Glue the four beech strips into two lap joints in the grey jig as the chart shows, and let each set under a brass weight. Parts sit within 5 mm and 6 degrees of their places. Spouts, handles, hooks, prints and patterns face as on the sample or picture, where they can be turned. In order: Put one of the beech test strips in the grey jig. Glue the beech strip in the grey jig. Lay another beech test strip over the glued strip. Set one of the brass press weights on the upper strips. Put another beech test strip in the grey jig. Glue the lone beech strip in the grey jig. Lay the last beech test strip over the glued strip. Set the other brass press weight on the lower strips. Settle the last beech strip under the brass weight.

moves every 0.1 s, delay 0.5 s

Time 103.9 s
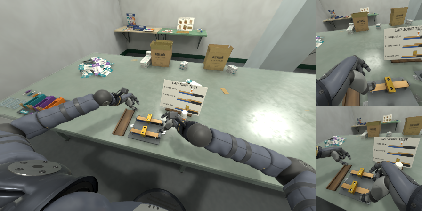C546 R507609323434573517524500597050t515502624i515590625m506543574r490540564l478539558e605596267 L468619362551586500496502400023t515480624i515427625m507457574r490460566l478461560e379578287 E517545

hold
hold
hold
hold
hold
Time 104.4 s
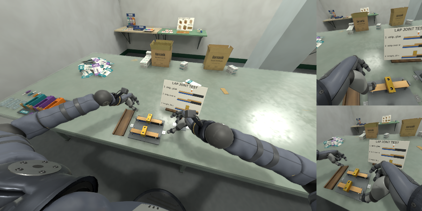C546 R517605320434573517524500597050t515502624i515590625m506543574r490540566l479540559e615591260 L468619362551586500496502400023t515480624i515427625m507457574r490460566l478461560e379578287 E517545

hold
hold
hold
hold
hold
R500500500
hold
hold
hold
hold
R500500500
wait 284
R494506502500500499500t500508500i500492500
R487513504499500497500t500512500i500488500
R478520507498500494500t500511500i500488500
R471527510498500491500t500510500i500489500
R467532511498500491500t500509500i500495500e464511526
R468535511498500491500t500498500i500499500e463510523
R472534509498500492500t500504499i500492499m500500499e466511517
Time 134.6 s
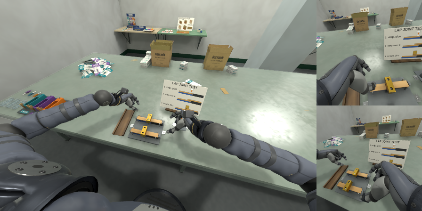C546 R515607321435574516524500597044t515506625i515586625m506543574r490540566l479540559e614591261 L468619362551586500496502400023t515480624i515427625m507457574r490460566l478461560e379578287 E517545

R477530507499500494500t500502500i500498500m500501500e472511510
R485523504t500507499i500494499m500500499e482508504
R492515502500501499500t501515497i502487497m500500497r500500497l500500498
R497509501t499500500i500502500m500500501r500500501l500499500
R499504500500500500500t499496501i499506501r500500501
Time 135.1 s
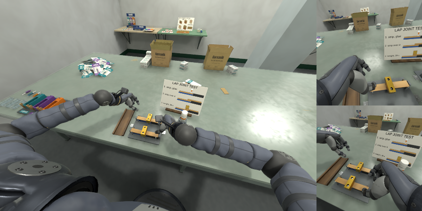C546 R500623326447584513524500597027t515517625i515575625m506543574r490540566l479540559e598597273 L468619362551586500496502400023t515480624i515427625m507457574r490460566l478461560e379578287 E517545

R500501500m500500502
hold
hold
hold
R499506501
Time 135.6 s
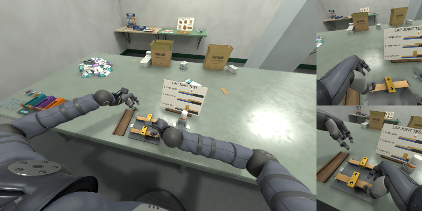C546 R494633328451586512524500597014t515526623i516567624m506544573r490540565l479539559e588601275 L468619362551586500496502400023t515480624i515427625m507457574r490460566l478461560e379578287 E517545

R498513501500500499500
R497516501
R496515500
R497513500
R498511500
R498507501
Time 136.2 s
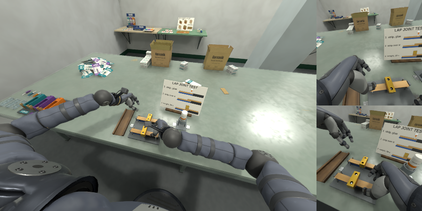C546 R493635328451587512524500597023t515520624i515573625m506544574r490540566l479539559e588602275 L468619362551586500496502400023t515480624i515427625m507457574r490460566l478461560e379578287 E517545

R498503500
R500501500
hold
hold
R500500500
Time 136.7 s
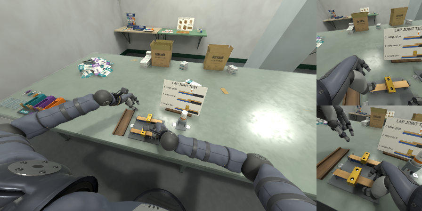C546 R492643329452587512524500597023t515520624i515573625m506544574r490540566l479539559e586605273 L468619362551586500496502400023t515480624i515427625m507457574r490460566l478461560e379578287 E517545

Rt501506500i500496500
Ri500495500
Rt500506500i500495500
Rt500505500i500495500
Rt500504500i500495500
Rt500499500i500495500
Ri500497500
